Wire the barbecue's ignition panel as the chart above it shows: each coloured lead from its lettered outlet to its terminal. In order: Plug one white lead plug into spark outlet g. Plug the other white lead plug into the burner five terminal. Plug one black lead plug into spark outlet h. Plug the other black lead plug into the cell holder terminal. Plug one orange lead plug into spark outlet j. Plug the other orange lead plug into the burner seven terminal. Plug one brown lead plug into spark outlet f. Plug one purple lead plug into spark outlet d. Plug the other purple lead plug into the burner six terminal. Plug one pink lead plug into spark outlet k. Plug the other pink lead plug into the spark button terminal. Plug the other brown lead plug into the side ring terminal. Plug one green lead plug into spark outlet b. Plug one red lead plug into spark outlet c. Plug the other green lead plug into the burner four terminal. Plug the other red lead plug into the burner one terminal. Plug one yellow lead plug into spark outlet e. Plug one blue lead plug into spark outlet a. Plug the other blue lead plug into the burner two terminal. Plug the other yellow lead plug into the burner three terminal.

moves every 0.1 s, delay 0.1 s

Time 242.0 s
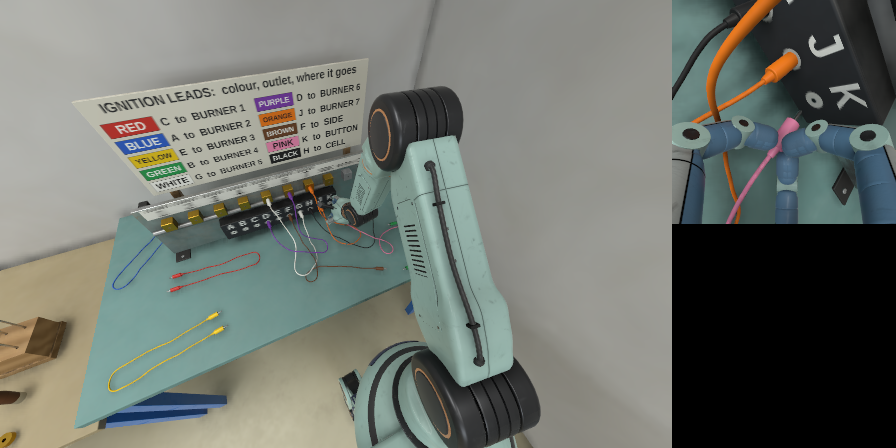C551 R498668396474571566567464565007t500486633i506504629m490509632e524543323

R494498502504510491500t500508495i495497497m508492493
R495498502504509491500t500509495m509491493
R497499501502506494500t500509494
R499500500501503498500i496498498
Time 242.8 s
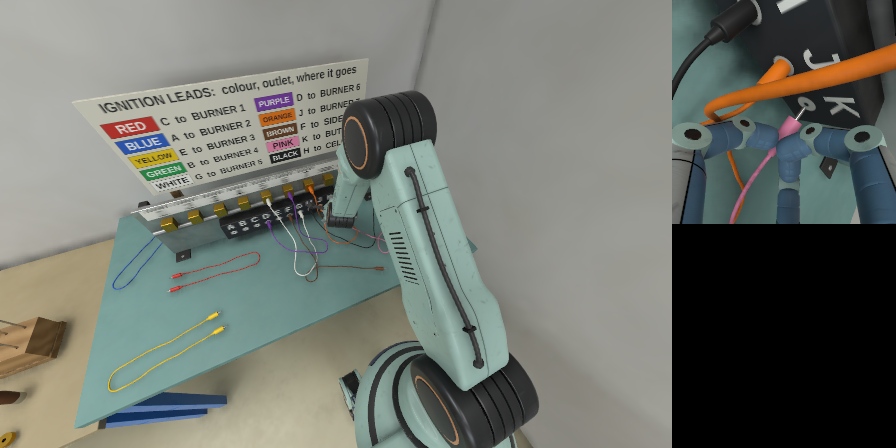C551 R497667397491569572570453554003t500487634i503501626m492510633e516544321

R500500501501502496500
R500501501501505492500
R500502500501506491500
R500502500501506490500
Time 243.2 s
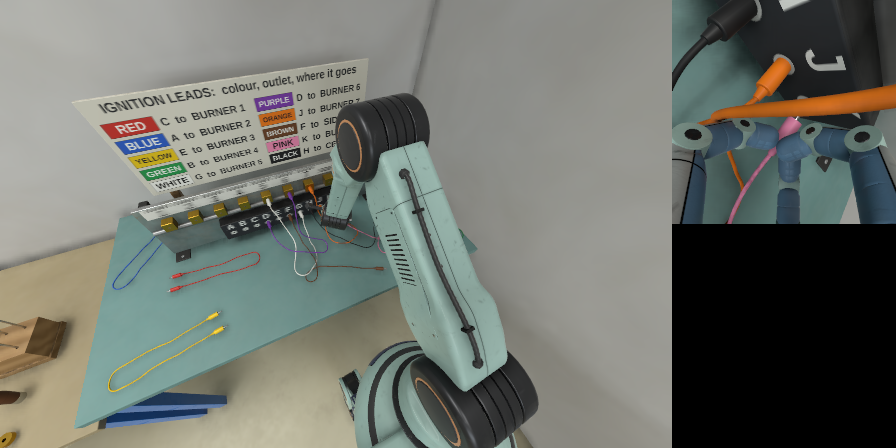C551 R497668397501569573568446550003t500487634i503501626m492510633e513545320

R500501501502506490500
R500502501502506490500t500508495i499500502m506491494
R500502501501506490500i500500502
R500502501501506491500
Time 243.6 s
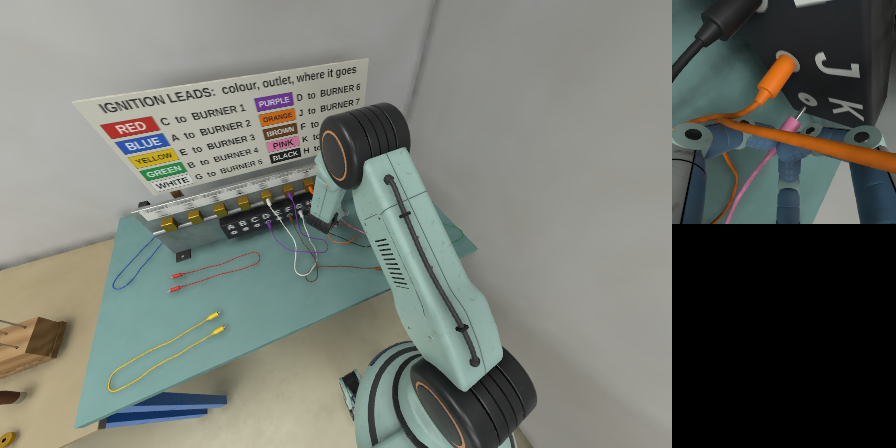C551 R498668398518566573563435543002t500487634i502501627m493510633e507548320

R500502500501504494500t500509494i499499501m507491493
hold
Rt500508495i500500501m506491494
hold
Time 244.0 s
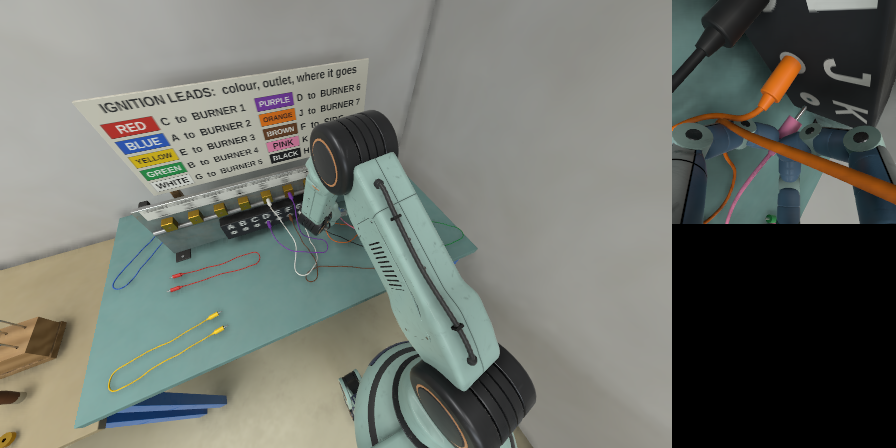C551 R498669398523564573561432541002t500487634i502501627m493510633e505550320

R500501501
R500501503
R500502505
R500501504
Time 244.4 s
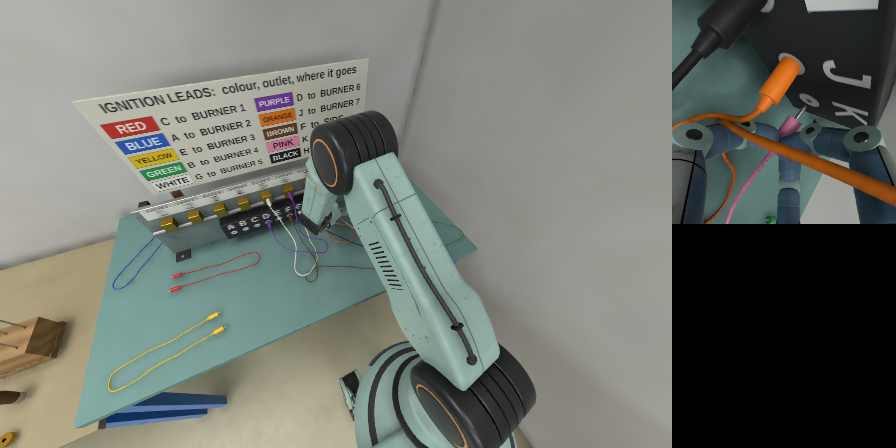C551 R498669399523564573561432541002t500487634i502501627m493510633e505550320

R499500503
R499500503
R499501503
R498500504
